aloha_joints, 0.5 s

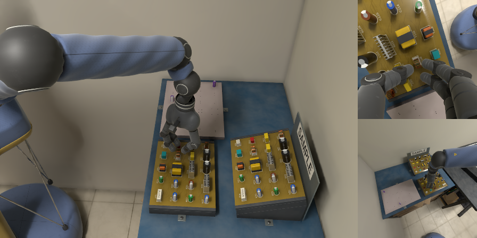R joints 15 126 -31 118 -63 29 6, 411 -716 64, -5 6 -100, -22 97 7, 14, tips 0 -19 176, 15 18 178, -15 17 178. Torso joints 549. Base. Camera -195 -1270 928, 55 50 -67, 68 -73 0
[0.258, 2.207, -0.547, 2.056, -1.103, 0.498, 0.100, 0.09, 0.000, -0.019, 0.176, 0.015, 0.018, 0.178, -0.015, 0.017, 0.178, 0.549, 0.000, 0.000, 0.000]

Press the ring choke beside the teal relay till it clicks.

[0.279, 2.215, -0.554, 2.055, -1.102, 0.518, 0.093, 0.09, 0.000, -0.019, 0.176, 0.015, 0.018, 0.178, -0.015, 0.017, 0.178, 0.549, 0.000, 0.000, 0.000]
